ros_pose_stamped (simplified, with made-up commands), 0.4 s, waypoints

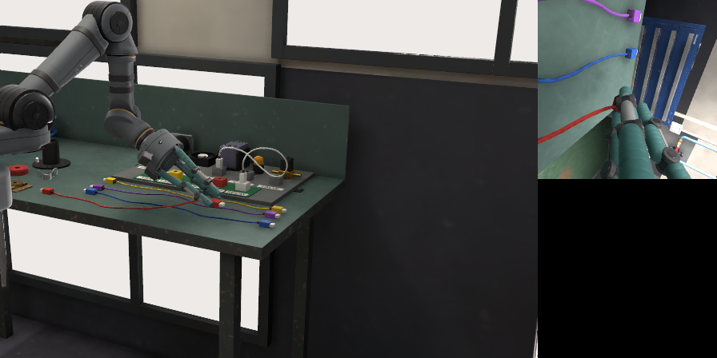R 444 -394 68, -2 -85 -52, 78 -34 53, 21. Base. Camera -859 -1100 555, 88 38 -29, 41 -91 3
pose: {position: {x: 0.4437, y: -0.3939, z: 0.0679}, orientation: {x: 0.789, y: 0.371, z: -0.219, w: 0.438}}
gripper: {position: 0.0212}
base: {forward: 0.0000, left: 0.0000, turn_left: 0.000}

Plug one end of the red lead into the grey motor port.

pose: {position: {x: 0.4781, y: -0.3768, z: 0.0991}, orientation: {x: 0.868, y: 0.197, z: -0.107, w: 0.444}}
gripper: {position: 0.0003}
